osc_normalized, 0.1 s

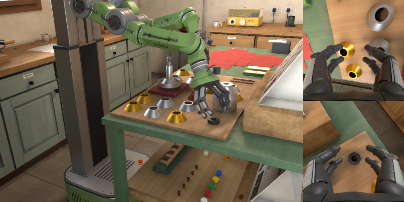R 710 -246 62, 50 -29 -82, -50 -87 0, 62, tips 18 -39 147, 18 39 147, -18 39 147, -18 -39 147. L 481 225 84, 17 23 -96, -12 -96 -25, 53, tips 18 34 147, 18 -34 146, -18 -34 146, -18 34 147. Base. Camera 974 -1160 481, -46 80 -38, 87 49 -3

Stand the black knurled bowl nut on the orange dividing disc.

[0.000, 0.000, 0.000, 0.000, 0.000, 0.000, 0.00, 0.000, 0.000, 0.000, 0.000, 0.000, 0.000, 0.000, 0.000, 0.000, 0.000, 0.000, 0.000, -0.040, 0.111, -0.025, 0.028, 0.052, -0.008, 0.16, 0.000, 0.000, 0.000, 0.000, 0.000, 0.000, 0.000, 0.000, 0.000, 0.000, 0.000, 0.000, 0.000, 0.000, 0.000]
